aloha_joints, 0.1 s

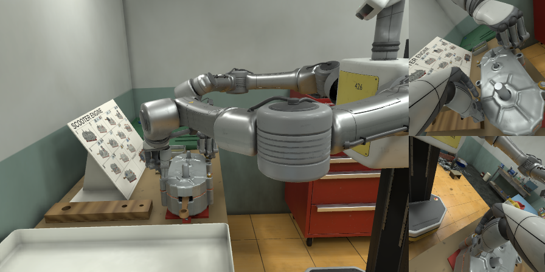R joints 73 51 -61 107 116 -71 -51, 554 -72 892, 0 1 -100, -45 89 1, 2, tips 17 37 123, 19 64 124, 6 47 80, -11 43 71. L joints 77 51 -71 98 94 -51 -9, 685 74 891, 0 -1 -100, -35 94 0, 3, tips 17 -36 122, 19 -65 124, 7 -47 80, -10 -43 71. Torso joints 616. Base. Camera 546 822 1243, 2 -96 -30, -100 -1 -4
[1.351, 0.886, -1.236, 1.718, 1.644, -0.891, -0.149, 0.03, 0.017, -0.036, 0.122, 0.019, -0.065, 0.124, 0.007, -0.047, 0.080, -0.010, -0.043, 0.071, 1.270, 0.893, -1.065, 1.873, 2.019, -1.238, -0.888, 0.02, 0.017, 0.037, 0.123, 0.019, 0.064, 0.124, 0.006, 0.047, 0.080, -0.011, 0.043, 0.071, 0.616, 0.000, 0.000, 0.000]

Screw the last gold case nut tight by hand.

[1.350, 0.885, -1.235, 1.716, 1.646, -0.892, -0.154, 0.00, 0.018, -0.040, 0.122, 0.019, -0.059, 0.124, 0.007, -0.047, 0.080, -0.010, -0.044, 0.071, 1.272, 0.891, -1.067, 1.870, 2.019, -1.240, -0.885, 0.00, 0.018, 0.040, 0.122, 0.019, 0.058, 0.124, 0.007, 0.047, 0.080, -0.011, 0.044, 0.071, 0.616, 0.000, 0.000, 0.000]
